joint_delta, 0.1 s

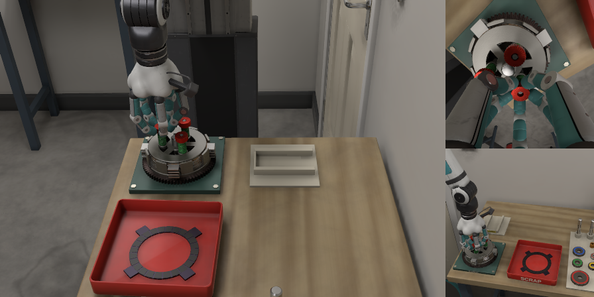R joints 6 32 124 0 24 86, 477 -39 954, 0 0 -100, -2 -100 0, 20, tips 0 -17 146, 17 -6 146, 12 15 146, -11 15 147, -16 -5 146. Torso joints 816. Base. Camera 1372 173 1562, -80 -8 -59, -7 100 -5

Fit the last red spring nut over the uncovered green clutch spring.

R503502498506499757485t500512494i481510488m478485484r521483483l517507489 B500500500
